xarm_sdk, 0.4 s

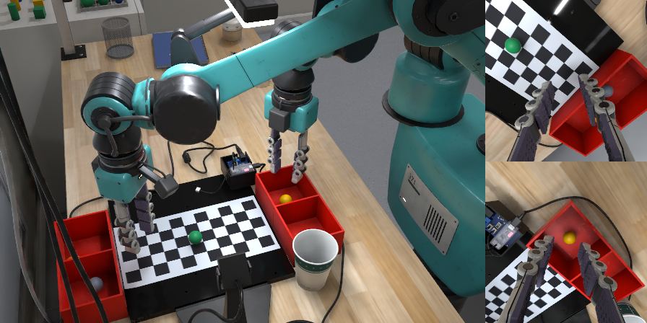R 381 -88 96, 0 0 -100, -60 80 0, 36. L 674 -5 97, 0 0 -100, 59 81 -1, 36. Camera 664 570 716, -22 -73 -65, -96 29 0
right.set_servo_cartesian([380.9, -88.2, 95.5, -179.8, 0.0, -142.8])
right.set_gripper_position(264)
left.set_servo_cartesian([673.5, -5.3, 96.6, -179.7, -0.1, 143.8])
left.set_gripper_position(265)

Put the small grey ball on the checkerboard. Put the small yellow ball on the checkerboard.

right.set_servo_cartesian([383.3, -76.8, 94.3, -180.1, 0.3, -132.3])
left.set_servo_cartesian([724.1, 5.4, 99.3, -180.1, 0.2, 123.6])
